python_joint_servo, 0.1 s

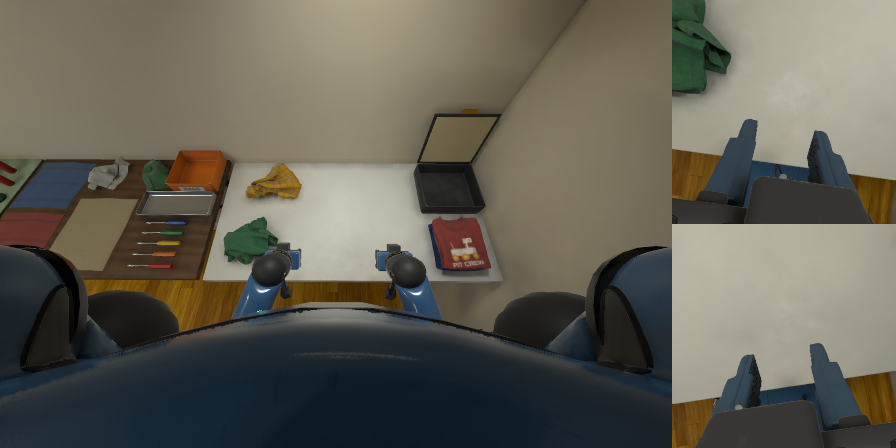R joints -19 -31 140 -9 -80 19, 339 -161 181, 49 0 -87, 0 -100 0, 44. L joints -23 -30 139 -11 -82 21, 343 151 182, 49 -1 -87, -1 -100 0, 45. Torso joints 755. Base. Head 0 63. Camera 94 3 881, 45 0 -89, 0 -100 0
right.servo_j([-0.339, -0.542, 2.438, -0.164, -1.404, 0.325])
right.gripper.move(0.044)
left.servo_j([-0.402, -0.517, 2.430, -0.191, -1.430, 0.368])
left.gripper.move(0.045)
torso.move(0.755)
base.move(0.000, 0.000, 0.000)
head.move(0.003, 1.098)

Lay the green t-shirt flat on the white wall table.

pass
